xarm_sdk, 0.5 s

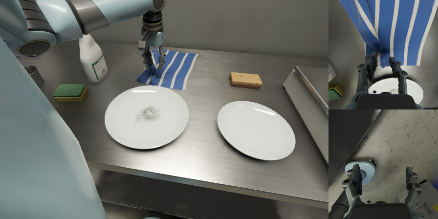R 486 -406 889, 0 0 -100, 0 -100 0, 104. L 403 532 956, 4 6 -100, 57 -82 -2, 33. Camera 117 65 1289, 39 55 -73, 82 -58 0
right.set_servo_cartesian([485.7, -405.8, 888.5, 180.0, 0.1, 0.0])
right.set_gripper_position(850)
left.set_servo_cartesian([403.4, 532.0, 955.7, -178.7, -3.8, 35.0])
left.set_gripper_position(272)

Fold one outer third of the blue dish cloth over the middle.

right.set_servo_cartesian([485.7, -405.7, 888.7, 180.0, 0.0, 0.0])
left.set_servo_cartesian([441.2, 638.8, 976.1, -174.7, -15.5, 27.2])
left.set_gripper_position(365)
